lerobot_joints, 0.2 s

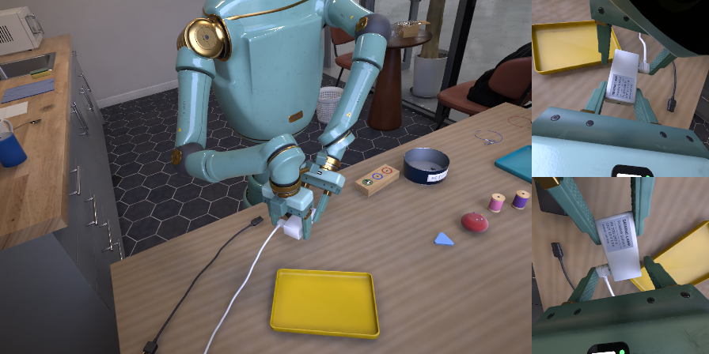R joints 32 33 -22 101 97 -141 -25, 458 -295 94, 0 1 -100, 96 28 0, 80. L joints 97 -21 -141 70 154 7 141, 449 -234 91, 20 -71 -67, -96 -27 1, 45. Torso joints 338. Camera 913 -635 668, -68 43 -59, 60 79 -11
{"right_j1.pos": 31.6, "right_j2.pos": 33.3, "right_j3.pos": -22.3, "right_j4.pos": 101.0, "right_j5.pos": 96.8, "right_j6.pos": -141.1, "right_j7.pos": -24.7, "right_grip.pos": 73, "left_j1.pos": 97.0, "left_j2.pos": -21.3, "left_j3.pos": -141.5, "left_j4.pos": 69.5, "left_j5.pos": 154.2, "left_j6.pos": 7.2, "left_j7.pos": 140.6, "left_grip.pos": 41, "t1.pos": 337.5}

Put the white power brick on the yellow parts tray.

{"right_j1.pos": 31.6, "right_j2.pos": 33.2, "right_j3.pos": -22.2, "right_j4.pos": 100.8, "right_j5.pos": 96.6, "right_j6.pos": -141.1, "right_j7.pos": -24.9, "right_grip.pos": 36, "left_j1.pos": 97.0, "left_j2.pos": -21.2, "left_j3.pos": -141.4, "left_j4.pos": 69.7, "left_j5.pos": 154.1, "left_j6.pos": 7.4, "left_j7.pos": 140.5, "left_grip.pos": 32, "t1.pos": 337.6}
